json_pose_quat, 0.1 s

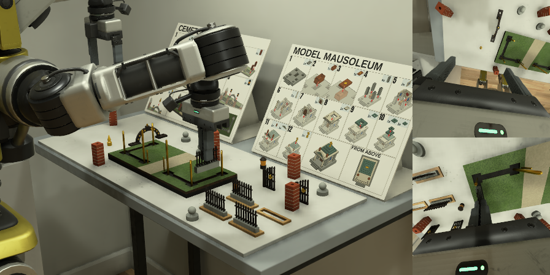R 415 -173 84, 0 0 -100, 0 100 0, 2. L 400 220 231, 0 0 -100, 0 -100 0, 110. Base. Camera -445 -1271 618, 58 74 -33, 78 -63 -3
{"right": {"position": [0.415, -0.173, 0.084], "rotation": [0.001, 0.002, -1.000, -0.002], "gripper": 0.002}, "left": {"position": [0.400, 0.220, 0.231], "rotation": [0.000, 1.000, 0.001, 0.001], "gripper": 0.110}, "base": [0.000, 0.000, 0.000]}

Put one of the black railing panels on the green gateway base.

{"right": {"position": [0.415, -0.173, 0.072], "rotation": [-0.001, 0.003, -1.000, -0.002], "gripper": 0.000}}
